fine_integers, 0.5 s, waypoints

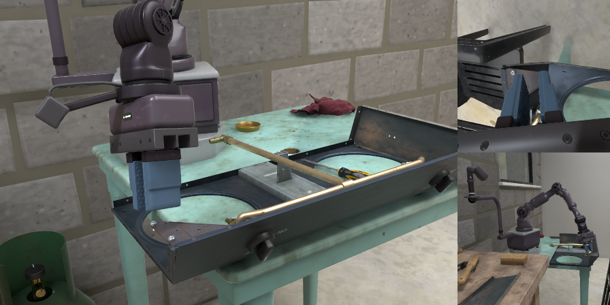R 512 -38 112, 32 -3 -95, -81 -52 -26, 15. Camera 960 -32 307, -93 16 -32, 18 98 -4
51187,-3781,11150,-25930,14564,-4406,1480

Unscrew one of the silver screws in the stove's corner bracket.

51011,-4185,10109,-18025,24828,-1066,1480
